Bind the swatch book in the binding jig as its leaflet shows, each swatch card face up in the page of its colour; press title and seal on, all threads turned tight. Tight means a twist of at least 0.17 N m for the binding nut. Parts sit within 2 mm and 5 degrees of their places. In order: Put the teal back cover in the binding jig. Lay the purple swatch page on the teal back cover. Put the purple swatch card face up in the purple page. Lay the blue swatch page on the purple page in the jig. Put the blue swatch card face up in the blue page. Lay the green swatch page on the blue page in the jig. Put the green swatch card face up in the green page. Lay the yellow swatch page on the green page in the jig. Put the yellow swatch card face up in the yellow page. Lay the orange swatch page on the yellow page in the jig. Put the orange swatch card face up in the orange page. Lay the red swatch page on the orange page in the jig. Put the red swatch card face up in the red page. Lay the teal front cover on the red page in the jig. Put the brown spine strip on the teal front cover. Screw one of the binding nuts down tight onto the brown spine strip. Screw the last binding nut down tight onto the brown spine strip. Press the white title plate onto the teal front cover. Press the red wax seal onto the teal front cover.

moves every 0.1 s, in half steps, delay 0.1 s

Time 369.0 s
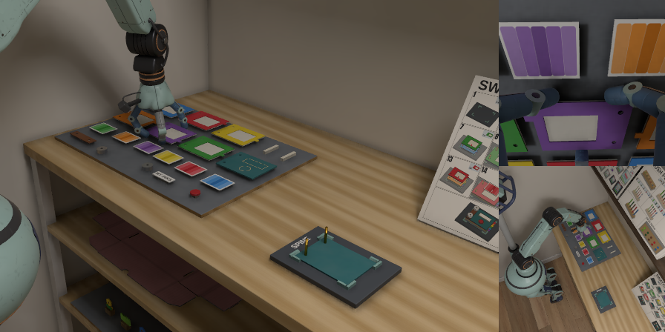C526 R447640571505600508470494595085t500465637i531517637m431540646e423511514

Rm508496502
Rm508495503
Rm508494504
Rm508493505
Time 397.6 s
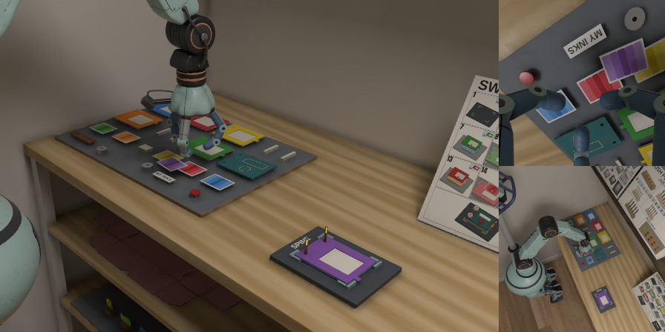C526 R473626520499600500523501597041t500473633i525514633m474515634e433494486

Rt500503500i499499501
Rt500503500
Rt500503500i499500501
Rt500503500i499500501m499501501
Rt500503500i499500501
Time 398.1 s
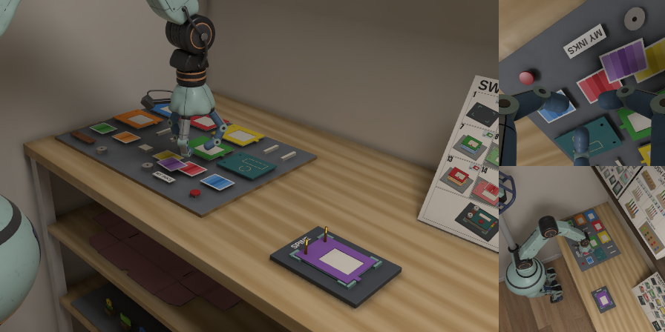C526 R473626520499600500523501597039t500477633i524514635m473515634e433494486

Rt500503500
Rt500503500i499499501
Rt500503500m499500501
Rt500506501i493496502m496502504
R497500503500494500500t500505502i493496502
R493500504500488500500i494497503m496502504
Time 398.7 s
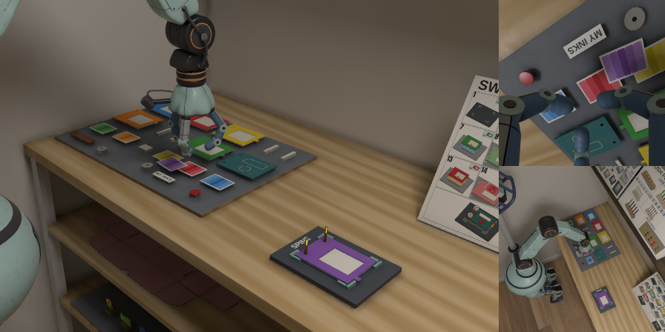C526 R473626520499600500523501597035t500482633i522513636m471517636e433494486

R488500505500482500500t500501502i499500504m496503504
R486500507500478500500i502501504m496503503
R483500508500472500500i504502504m495503503
R483500510500468500500t500500501i504502504m495503503
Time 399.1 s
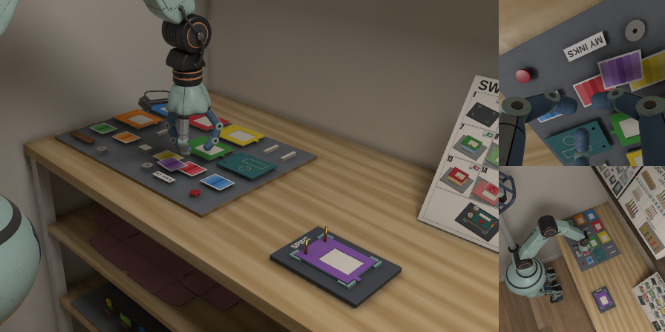C526 R470626521499600500510501599034t500486635i518511641m466520642e432493487

R481500509500468500500t500499501i504502504m495503503
R481500509500466500500t500499502i504502504m495503503
R481500509500466500500t500496504m495503502
R481500509500468500500t500492509i501501501
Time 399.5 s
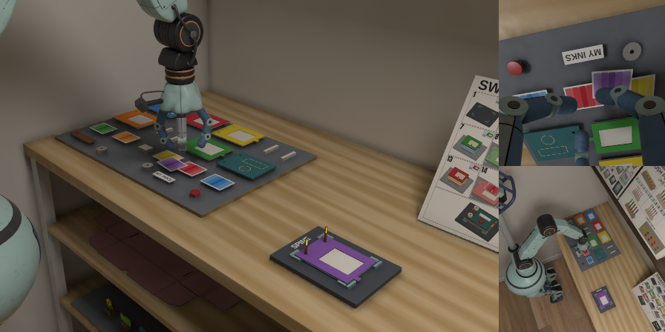C526 R466626523499600499485500599043t500485637i523513646m460524645e430493488

R480500511500468500500t500492508m498501501
R480500511500468500500t500493506
R483504508500470500500t500497502
R486508507500474500500
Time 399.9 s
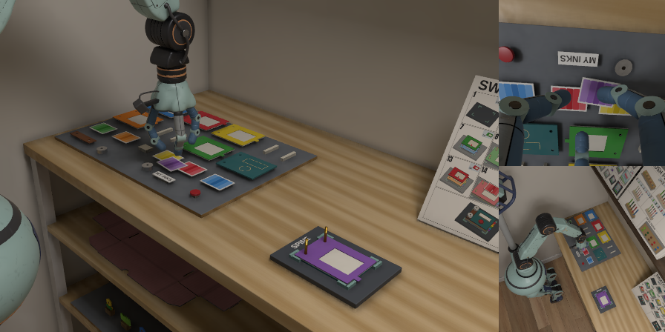C526 R462626526499600499461500592052t500477646i524514647m456526647e428492489

R490520506500482500500
R495528503500492500500
R498520501500496500500
hold
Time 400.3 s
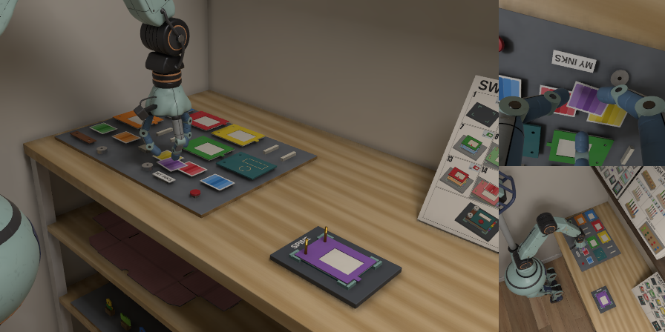C526 R460630527500600499449501586053t500476646i524514647m456526647e429494491

hold
hold
hold
R501510498
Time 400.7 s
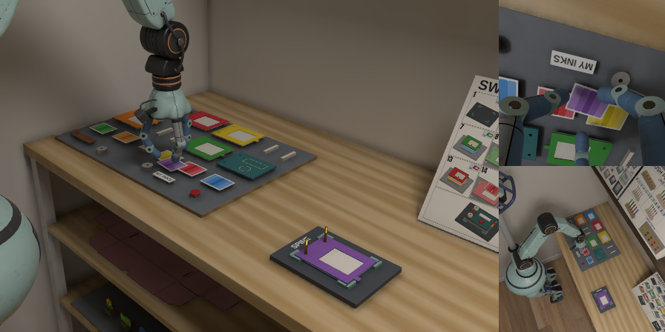C526 R460630527500600499448500585053t500476646i524514647m456526647e429494491

R501520498500502500500
R501524498
R502518499
R501510498
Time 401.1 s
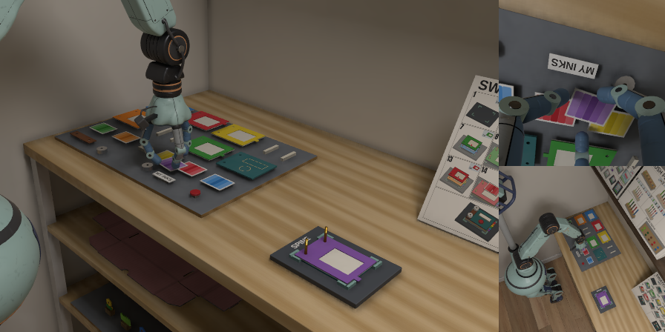C526 R460634526500600499449500586053t500476646i524514647m456526647e430496493

R500504500
hold
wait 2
R500504500
R499508502
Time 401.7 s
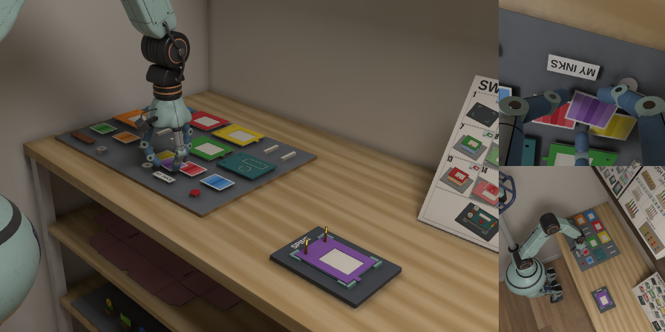C526 R460635526500600499449500586053t500476646i524514647m456526647e431497494

R499510502
R500510500
R500510500
R500508500
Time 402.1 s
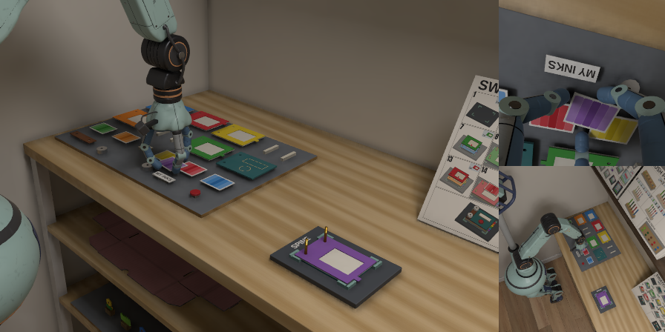C526 R460637527500600499449500586053t500476646i524514647m456526647e432499495

hold
R500502500
hold
hold
hold
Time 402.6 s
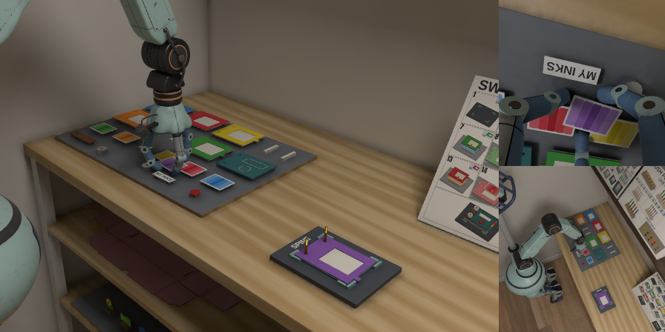C526 R460638527500600499449500586053t500476646i524514647m456526647e432499495

Rt500505500i494496500m507496500
hold
hold
hold
Rt500502500i496499499m503498500
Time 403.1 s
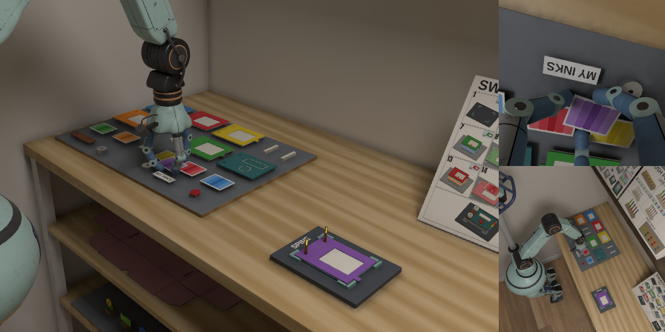C526 R460638527500600499449500586043t500480646i520511647m461523647e432499495

Ri495499498m504497499
Rt500503500i494498498m505496499
Rt500503500i493498497m507496499
Ri492498497m508497499
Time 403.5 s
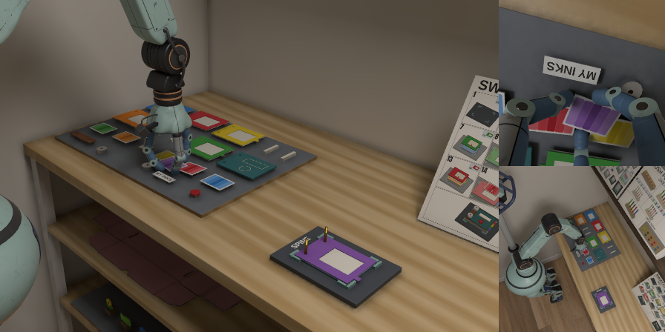C526 R460638527500600499449500586041t500481647i519511647m461521647e432499495

Rm509498499
Rt500499500i501500501m499501500
Rt500498500i505501502m496502501
Rm494502501
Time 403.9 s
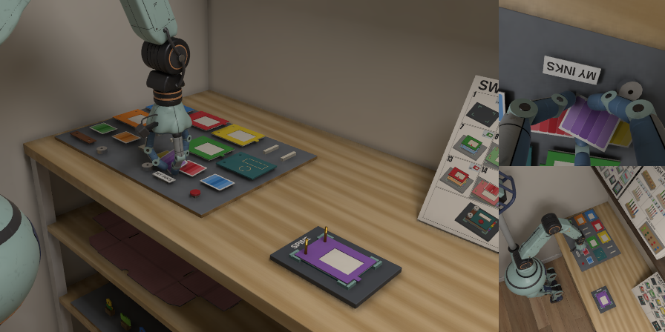C526 R460638527500600499449500586031t500483647i513509645m468519646e432499495

Ri504501501
Rm498501500
Rm499501500
hold
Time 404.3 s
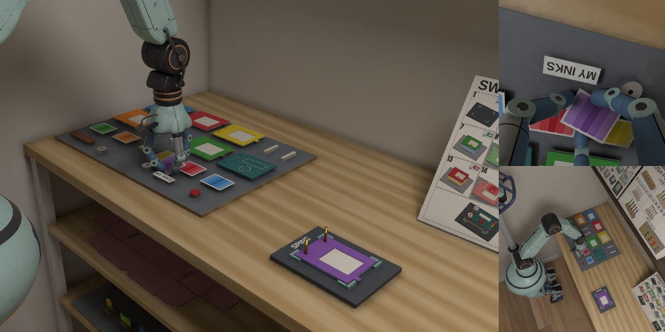C526 R460638527500600499449500586038t500481647i518510646m463521647e432499495

hold
hold
hold
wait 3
Rt500494500i510506500m493504500
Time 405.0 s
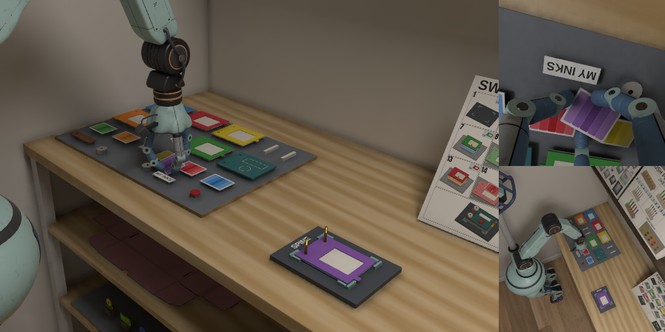C526 R460638527500600499449500586039t500481647i518510646m463521647e432499495

hold
hold
hold
hold
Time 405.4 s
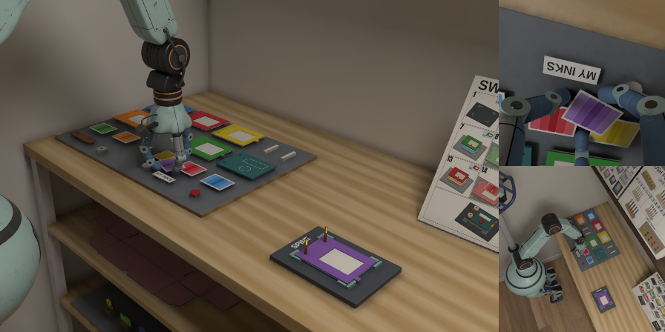C526 R460638527500600499449500586054t500476647i526515646m457525647e432499495

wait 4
Rt500487500
hold
hold
hold
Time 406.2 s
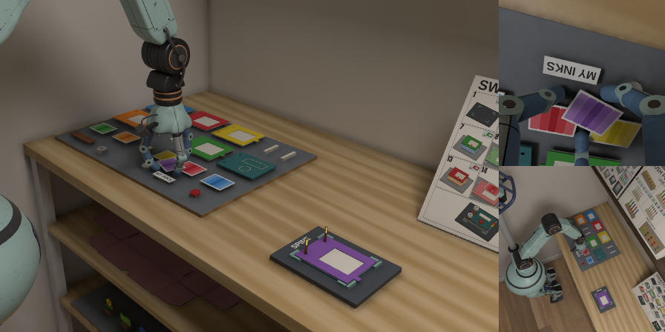C526 R460638527500600499449500586062t500466647i528516646m456525647e432499495

hold
hold
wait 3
R501500502498504499500
R501500504498506499500
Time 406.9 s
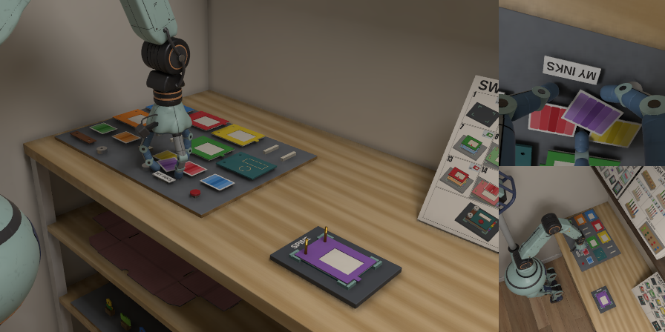C526 R460638527500600499449501586064t500462647i528516646m456525647e432499495

R501500504500508500500
R501500504500508500500
R500500506500506500500
R500500506500506500500
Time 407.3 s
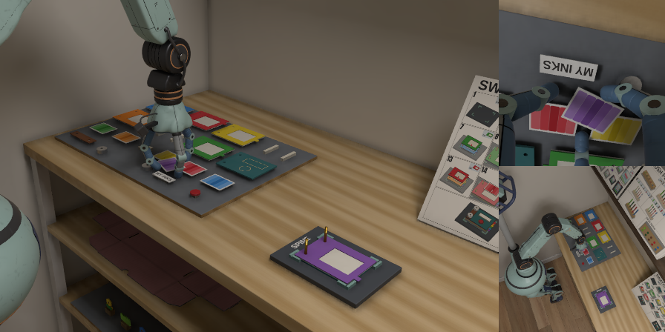C526 R460638528500600498454501589064t500462647i528516646m456525647e432500496

R501500504500508500500
R501500504500508500500
R501500504500506500500
R501500504500504500500
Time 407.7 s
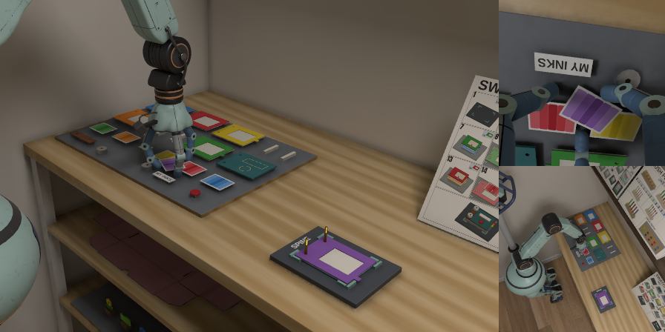C526 R460638529500600498459501591064t500462647i528516646m456525647e432500496

hold
R499500502500502500500
hold
hold
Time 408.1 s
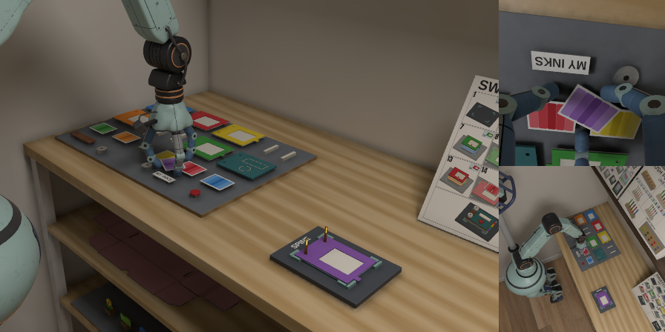C526 R460638529500600498461501592064t500462647i528516646m456525647e432500497

hold
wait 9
R499492498
R497486497
R496480499
